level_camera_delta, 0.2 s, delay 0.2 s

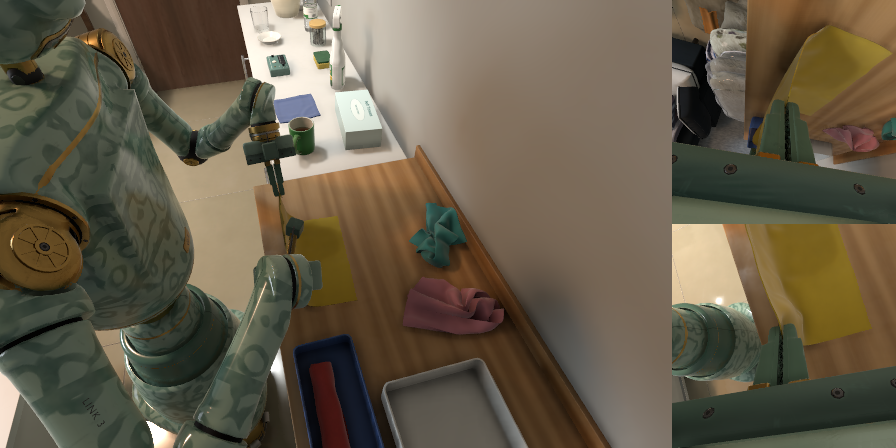R -91 632 404, -6 81 58, 99 0 10, 2. L -141 632 635, 17 82 -55, 96 0 30, 2. Base. Camera 767, -1 77 64, 100 1 0

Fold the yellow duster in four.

R533509507487512519501 L533510506503488522499 B500500500
